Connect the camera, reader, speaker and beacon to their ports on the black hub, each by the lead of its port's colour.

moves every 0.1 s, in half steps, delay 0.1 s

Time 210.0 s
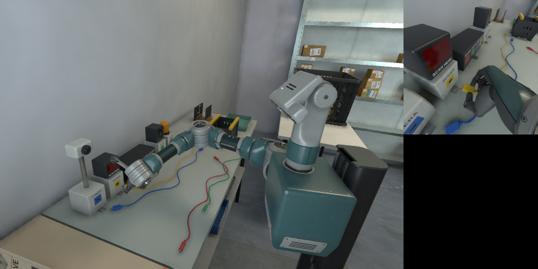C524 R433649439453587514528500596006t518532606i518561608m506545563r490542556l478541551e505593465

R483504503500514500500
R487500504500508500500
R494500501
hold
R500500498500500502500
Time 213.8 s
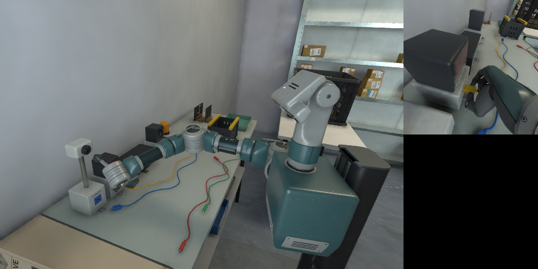C524 R424649443459588523542496591006t516533606i518561608m506545563r490543556l478541551e499593453

R507500497500496500500
R509500498500496500500
hold
R505498497t502518490i504481488
Rt500514492i503485491m500501499l500501499
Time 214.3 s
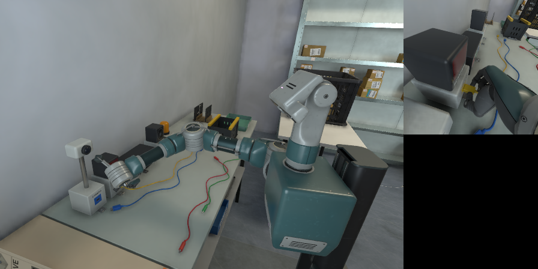C524 R424649443458588522539496592006t518532606i518561608m506545563r490543556l478541551e499592455

Rt499509495i502489494m500501498r499501499
Rt499508495m500500499
Rt500509495
Rt501508495
Ri502489494m500500501
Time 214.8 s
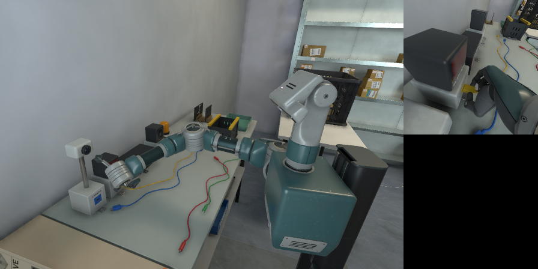C524 R424649443458588522539496592006t517532606i518561609m506545562r489544555l478542550e500592455

hold
hold
hold
R496498499
R492498500t500506497i502492496
R492498500t500502499i500497499
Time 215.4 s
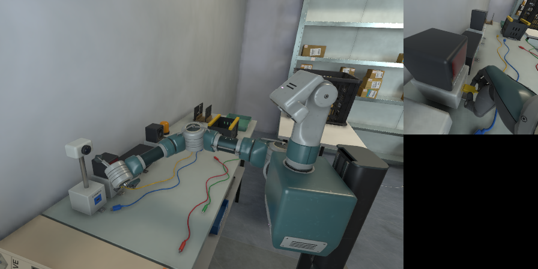C524 R424649443458588522539496592006t517532606i518561609m506545563r489544555l478542550e500592455

Rt501499500i500501500
Rt501498500
Rt501497501i500502500
Rt501497501i500502500
Rt500496500i499504500
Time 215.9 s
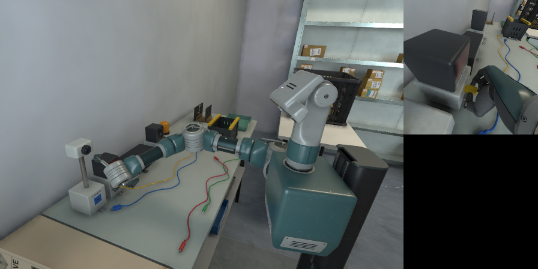C524 R423649443458588522539496592009t517530606i518563609m506545563r489544555l478542550e499592454

Rt500498500r500500501
Ri500502499m500499505r500499502l501498503
Rm500499506r500499505l501498506
Rm500500506r500497507l500498504
R503498496m500500506r500499504l501498504
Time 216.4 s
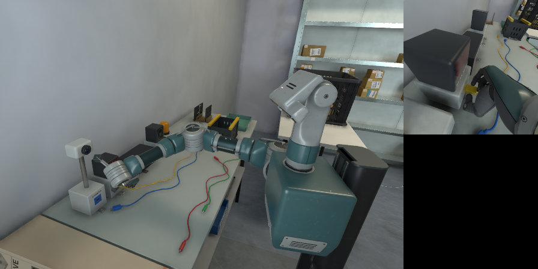C524 R423649443458588522539496592013t517528607i517566608m506544567r490542559l478540554e499592454

R507496497m500499505l501499504
R513488494500498500500m500499504r500500502l501499504
R518478489500494502500t500497500i500503500m500499503l500500503
R522472480500484502500t499496500i499504500r500500502
R525470474500474500500m500500501r500500502
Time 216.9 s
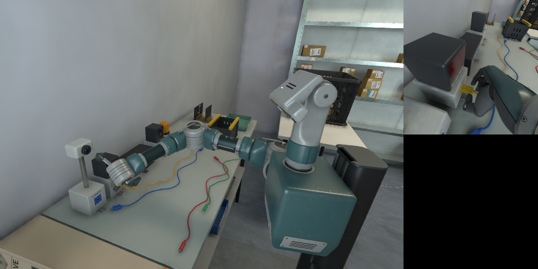C524 R426646441456588519533496594015t517526607i517569608m506543574r490541564l478539559e501590458

R522476472500466500500
R517488473498464500500t500499500
R513496474498464502500r500499501
R509500473498462502500
R508504471498462500500
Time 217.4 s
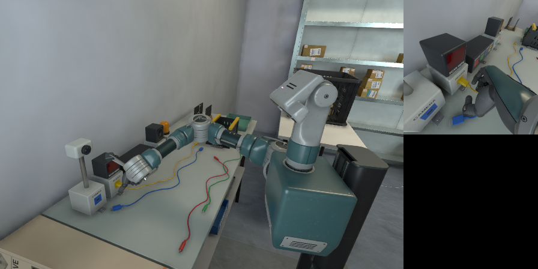C524 R430643434452588502501498600018t517524607i517570608m506543574r490540566l478539560e506586467

R507506473500462500500
R505512473500462502500
R503516472498462502500
R503522474498464500500
R501526476498466500500
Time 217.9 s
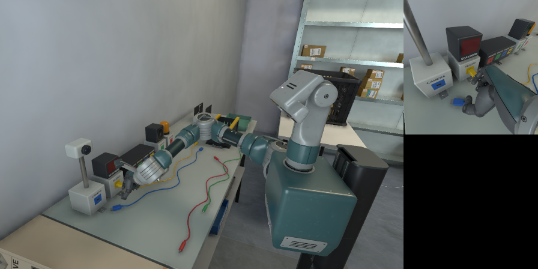C524 R431647426454588485466499594018t517524607i517570608m506543574r490540566l478539560e511587473

R498532477498472500500
R498534481498480500500e502510502
R496526487500488500500
R497516493
R501510496
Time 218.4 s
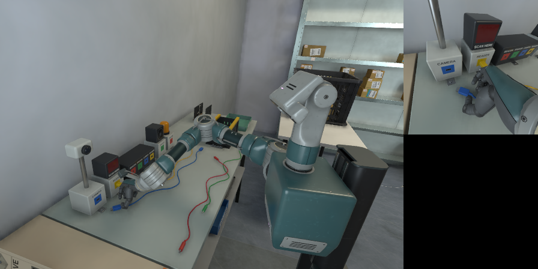C524 R430654422458588477451500587018t517524607i517570608m506543574r490540566l478539560e512589474

R500504498500500502500
hold
R502498498500500500500
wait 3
R500502498t500502499i500498499
R496506497t501507498i501494498m500500498r500500498l501500499
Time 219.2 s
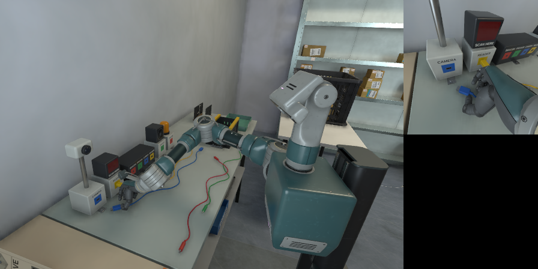C524 R430655422458587476451500587018t517524607i517570608m506543574r490540566l478539560e511590473

R497508495t500502499i500498499m500501500r501500500l501500500
R497508495t501506498i501494498m500500498r500500498l501500499
R497510495t500498501i500501501m500500501r500500501l500500501
R497510495t500501500i500497500m500499500r499500500l500501500
R497508495t500497502i500503502m500500501r500500501l500500501
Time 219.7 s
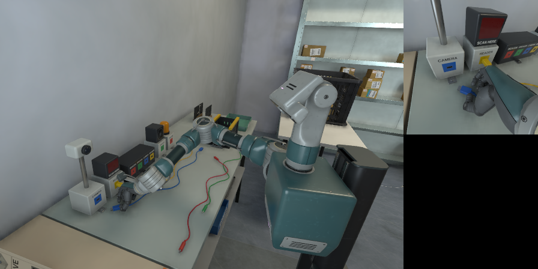C524 R429657422458587476451500587010t517529605i518565606m506543573r490540565l479539559e511591472

R497508495i500502501
R497508495
R497508495t500499500
R497510495
R497510495
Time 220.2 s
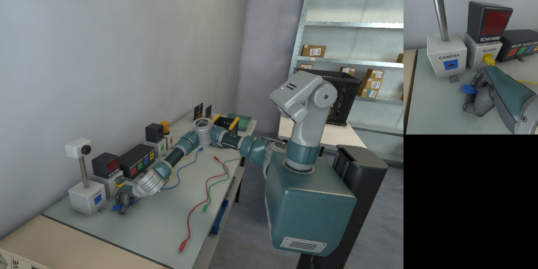C524 R427660421458587476451500587014t517526606i518568608m506543574r490540566l479539560e509593471

R502498498
R504498499i499500500
Ri499500500
hold
hold
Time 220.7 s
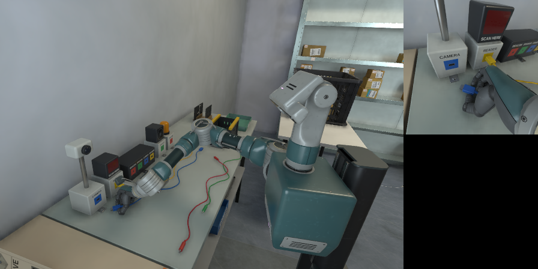C524 R427660421458587476451500587014t517526606i517568607m506543574r490540566l479539560e509593471

hold
R502498498t500504500i500496500
Rt500505500i501495500
hold
R500500498i501495500
Ri500495500
Ri500495500
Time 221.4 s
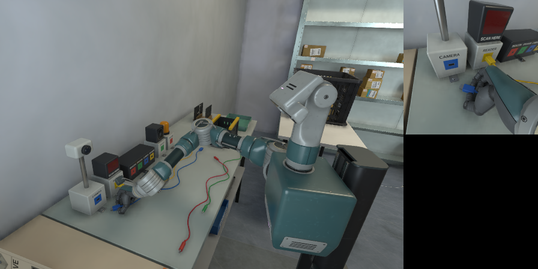C524 R427660421458587476451500587007t518531606i518563608m506543574r490540566l479539560e509593471

Rt500500499i500499499l500500499
Rt501503498i501497497m500500497r500500498l500500498
Rt500505498i501496497r500500497l501500497
Rt500502499i500498499m500500497
Rt499502499i500496499m500500497r500500497l501501497
R503488496t500502499m500500497r500500497
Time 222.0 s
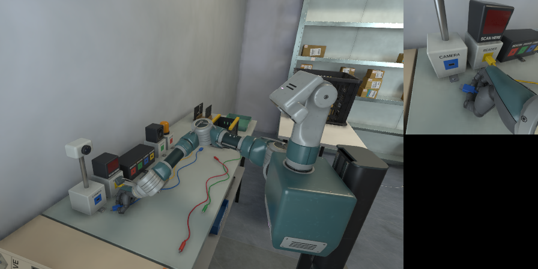C524 R427660421458587476451500587006t518532606i518561607m506543571r490540563l479539557e509593471

R503474496500504500500m500500497l500500498
R502460492500514500500t500502499i501495498m500500497r500500497l500500498
R503454486500524500500
R501458484500532500500m500500497r500501498l500501498
R501470486500536500500
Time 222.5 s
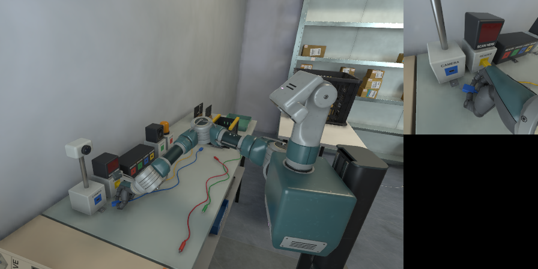C524 R427653420456587481460500592005t518532606i518561608m506544567r490540559l479540554e508590469

R501482486500536500500
R501486486500536500500m500501499r500501499l500501499
R499490485500536500500
R497494485500536500500
R496496487500536500500r499501499
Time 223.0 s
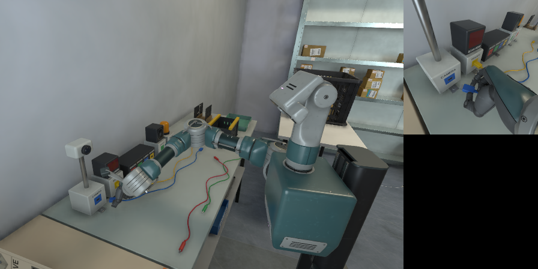C524 R427647417451587497495500600006t518532606i518561608m506544564r490541558l478541552e499590454

R494498489500536500500
R490502490500534500500
R487504491502532500500
R485506493502526498500
R482508497500520500500
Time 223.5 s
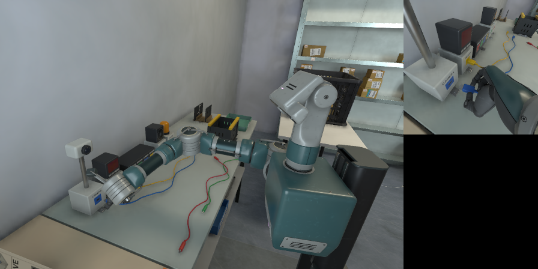C524 R424648415453587512524500597006t518532606i518561608m506545564r490542557l478541552e495592443

R484506501500514500500
R487504504
R492502500
R498502498500500502500
R500500498
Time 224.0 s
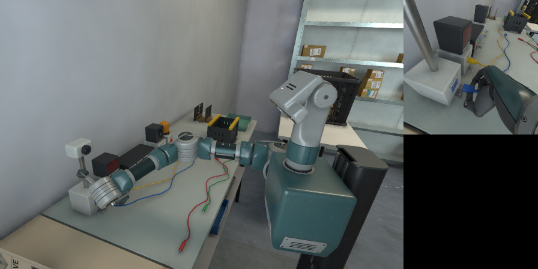C524 R420649416455588517535500594006t518532606i518561608m506545564r490542557l478541552e493594436

hold
hold
hold
R498498500504502499500
R496498499507504497500
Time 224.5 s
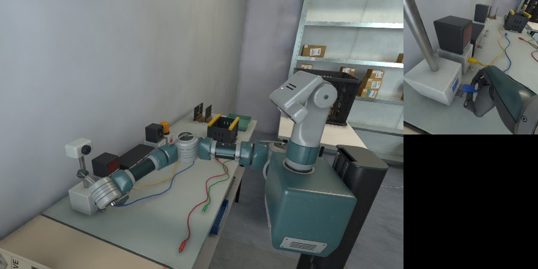C524 R420650416454587517535500594006t518532606i518561608m506545564r490542557l478541552e493594436

R494498499507504497500
R494498501505502497500
R493498503
R494498501
R494498499
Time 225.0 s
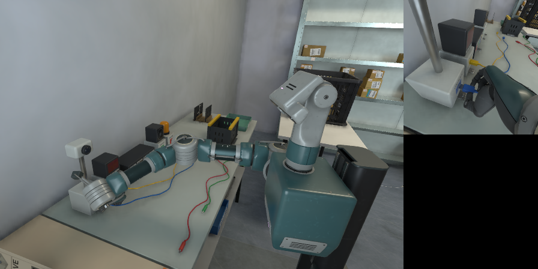C524 R417649417457588522537495593006t518532606i518561608m506545564r490542557l478541552e492595432

R494500501500502502500
R494500501
R496498501500504500500
R496498501t500503499i501494497m500500499r500501499
Rt500504498i501493496l500500499
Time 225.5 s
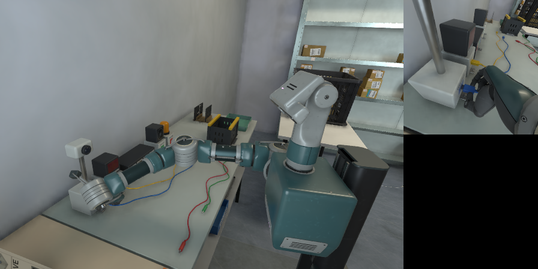C524 R416649417457588522539496592006t517532606i518561608m506545564r490542557l478541552e492595430

Rt500505498i501492496
Rt501506497i502491495
Rt501507497i502490495
hold
hold
R494498501500502500500
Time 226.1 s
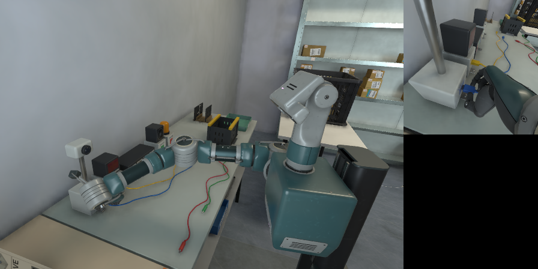C524 R416649417457588522539496592006t517532606i518561608m506545563r490543556l478541551e492595429

R489498502500504500500t502513494i503485492
R483496503502504500500t503518490i504480487
R483498505502506500500t504519490
R487498502t505520490i503478486
hold
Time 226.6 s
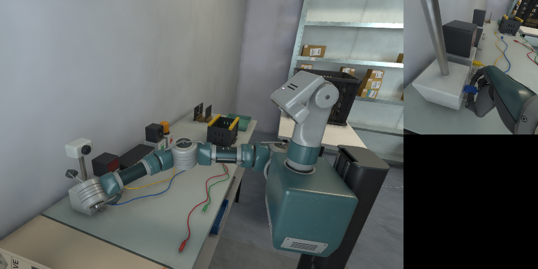C524 R413649418458588525543495590005t514533606i519561608m506545563r490543556l478541551e491596424

hold
R496500499t507520489
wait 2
R500500498500498500500
R504500499500496500500
R507502497
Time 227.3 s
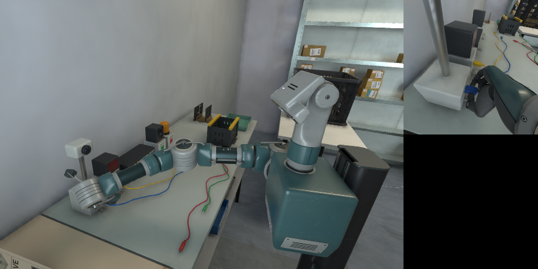C524 R413649418458587525542495590005t514533606i518561608m506545563r490543556l478541551e491596424

R507500497500498500500
R507500497
hold
hold
R498500500
